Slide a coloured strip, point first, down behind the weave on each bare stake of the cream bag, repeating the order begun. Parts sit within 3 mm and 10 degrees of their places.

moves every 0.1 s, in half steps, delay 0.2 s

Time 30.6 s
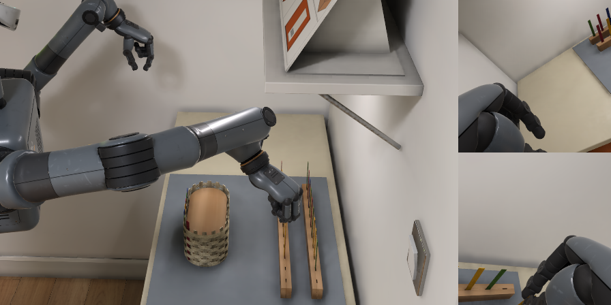C532 R535726555510600500583492445000t516539623i524550624m506544571r487540564e457657496 L443712703501600499401501484005t517468624i525439625m506456575r487460567e357728691

R380470521502422501500
R371492524502422501500m500500497r500500497
R372500527501426503500
R379510525499434502500m500500497r500501498
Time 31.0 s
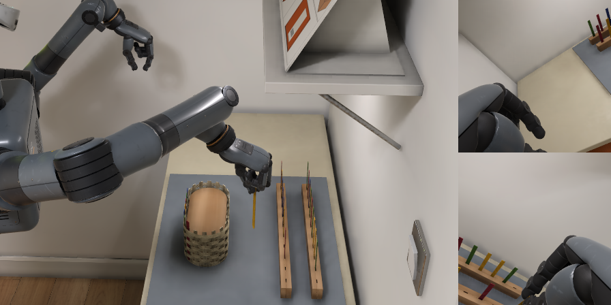C532 R512714559509599505600492496000t516539623i524550624m506544568r487540560e442654476 L443712703501600499401501484005t517468624i525439625m506456575r487460567e357728691

R393520521499448502500
R429530515501470503500
R463536508m500501498r500501499
R489526502501498503500
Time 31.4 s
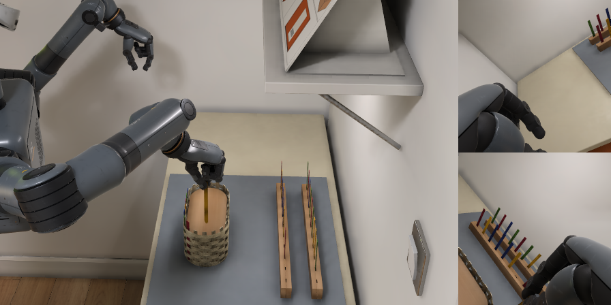C532 R488716564506600508592492538000t516539623i524550624m506544565r487541558e434657467 L443712703501600500401501484005t517468624i525439625m506456575r487460567e357728691

hold
hold
hold
R500508500
